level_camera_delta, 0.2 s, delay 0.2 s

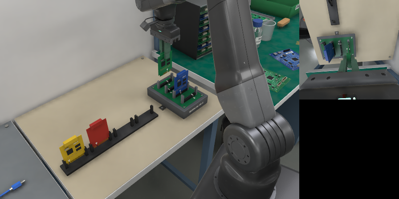R 35 548 928, 0 100 0, -67 0 75, 11. Camera 733, -3 64 77, 100 5 0

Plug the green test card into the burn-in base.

R500505500500500500489
